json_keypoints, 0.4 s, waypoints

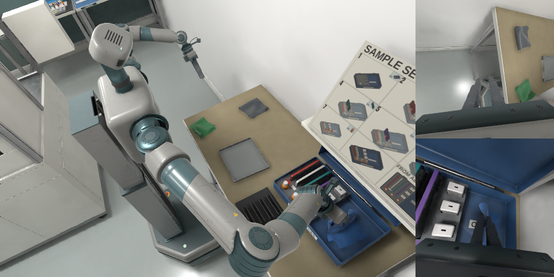R 600 -611 58, 52 -24 -82, 6 -95 31, 8. L 461 469 117, 14 -42 -90, 0 -90 43, 23. Base. Camera 135 -803 1078, 12 63 -77, 90 -40 -18
{"right": {"points": [537.8, -582.7, 157.1, 599.0, -598.1, 54.1, 600.6, -624.8, 62.9]}, "left": {"points": [443.6, 519.9, 224.6, 460.7, 449.6, 126.5, 460.5, 488.7, 108.0]}, "base": [0.0, 0.0, 0.000]}

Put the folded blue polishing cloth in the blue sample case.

{"right": {"points": [537.7, -580.0, 142.3, 598.9, -596.3, 39.6, 600.3, -620.2, 47.3]}, "left": {"points": [444.8, 519.6, 225.1, 460.6, 449.7, 126.4, 460.3, 488.8, 108.1]}, "base": [0.3, 0.1, 0.000]}
